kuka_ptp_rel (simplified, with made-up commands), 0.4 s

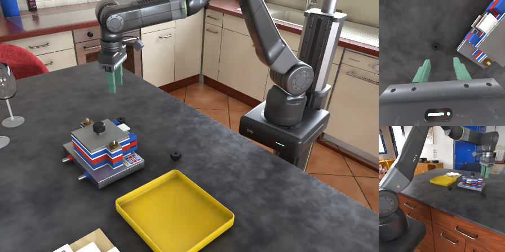R joints 30 46 53 0 80 -150, 568 -369 164, 1 -1 -100, 87 50 0, 50. Torso joints 529. Base. Camera 1164 431 628, -66 -54 -53, -65 76 4

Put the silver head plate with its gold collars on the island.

PTP_REL {A1 -4.59, A2 2.74, A3 -5.79, A4 -0.19, A5 3.31, A6 44.41}
